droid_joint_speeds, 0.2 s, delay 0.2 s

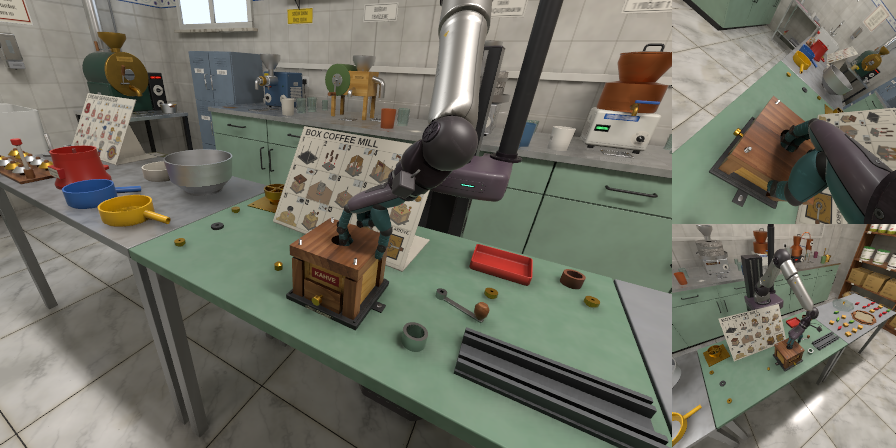R joints -5 42 7 90 -46 66 126, 561 -26 125, -2 -1 -100, 1 -100 1, 44, tips 15 14 125, 24 73 125, 6 73 125, -9 41 58, -21 38 54. Torso joints 668. Base. Camera 1019 174 419, -78 -44 -45, -51 86 4

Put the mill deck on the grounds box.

[0.00, 0.02, 0.00, 0.00, 0.00, -0.01, 0.01, 0.69, -0.014, -0.148, 0.056, 0.006, 0.078, 0.025, 0.001, 0.072, 0.028, 0.000, 0.000, 0.000, 0.000, 0.000, 0.000, 0.000, 0.000, 0.000, 0.00]
